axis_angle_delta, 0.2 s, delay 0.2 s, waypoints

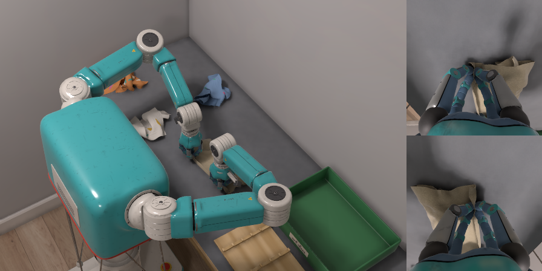R 381 -121 14, 3 2 -100, -71 70 -1, 4, tips 0 -9 124, 10 0 125, 0 9 125, -10 0 125. L 366 50 14, 3 -1 -100, 71 71 1, 4, tips 0 7 124, 11 0 124, 0 -10 124, -9 0 124. Base. Camera -270 -937 1484, 37 53 -76, 83 -55 2

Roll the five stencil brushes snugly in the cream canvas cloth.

right position: 0.0 0.0 -0.3; gripper: 0.0; thumb: 0.0 0.8 -0.2; index: -1.0 0.0 -0.3; middle: 0.0 -1.3 -0.2; ring: 1.4 0.0 -0.2
left position: 0.0 0.0 -0.2; rotation: 0.23 0.97 0.03 0.1; gripper: 0.0; thumb: 0.0 -0.5 -0.2; index: -0.9 0.0 0.0; middle: 0.0 0.7 -0.2; ring: 0.8 0.0 -0.1
base: 0.0 0.0 0.0
